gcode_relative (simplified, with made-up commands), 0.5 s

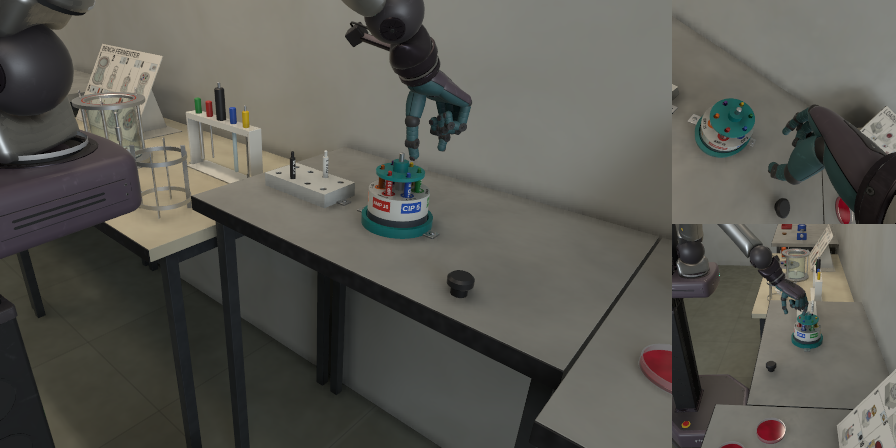R 504 -335 181, 3 0 -100, 97 -23 2, 33, tips 15 14 124, 15 80 125, 6 44 74, -10 41 64, -21 40 58. Base. Camera -222 -680 422, 73 53 -43, 59 -80 2

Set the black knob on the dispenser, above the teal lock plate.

G91 G1 X-58.8 Y-76.6 Z-52.6 A-0.3 B-0.2 C0.5 S33.3
M100 (ring) 0.0 0.1 1.9
M100 (little) -0.5 -0.1 1.1
